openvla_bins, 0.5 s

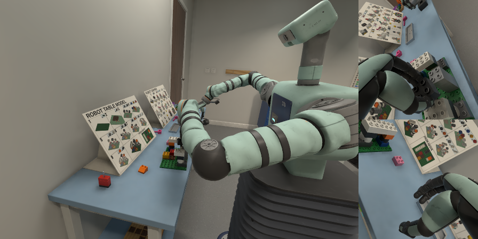R 119 -9 1093, -5 94 34, -97 3 -23, 45, tips 12 10 104, 18 68 105, 3 68 105. L 23 96 782, -5 94 33, 16 34 -93, 26, tips 13 -20 104, 17 -57 105, 4 -58 105. Base. Camera 483, 5 -94 -33

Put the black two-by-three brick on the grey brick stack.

128 128 128 128 128 128 144 128 128 128 128 128 128 128 128 128 137 125 161 125 174 144 35 128 128 128 128 128 128 128 128 128 128 128 128
